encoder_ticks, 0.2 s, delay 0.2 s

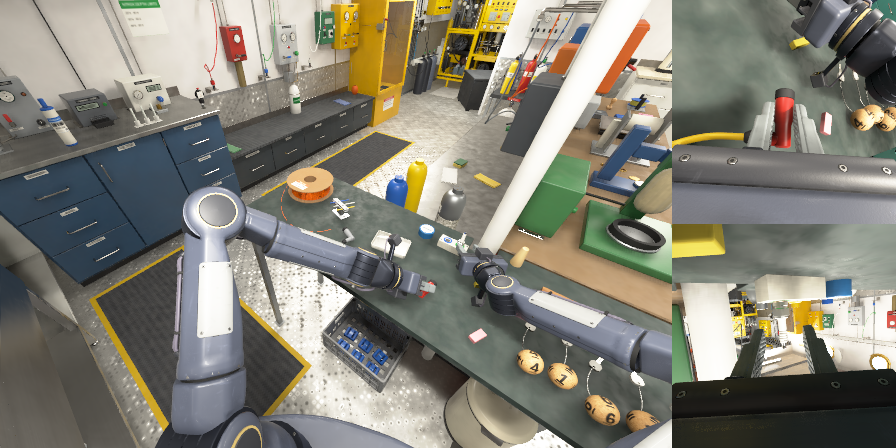R joints 44 56 48 101 5 -31 114, 679 -232 70, 93 15 -32, -16 99 0, 39. L joints 8 52 39 107 63 -4 98, 499 -108 75, 35 -75 -56, -53 -65 54, 20. Torso joints 531. Base. Camera 55 20 652, 72 19 -67, 25 -97 0
2545,2689,2599,3196,2109,1690,3343,39,2138,2637,2493,3269,2766,2001,3166,20,531,0,0,2048

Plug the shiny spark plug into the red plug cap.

2531,2707,2592,3173,2110,1689,3338,39,2138,2637,2492,3269,2767,2001,3166,0,531,0,0,2048
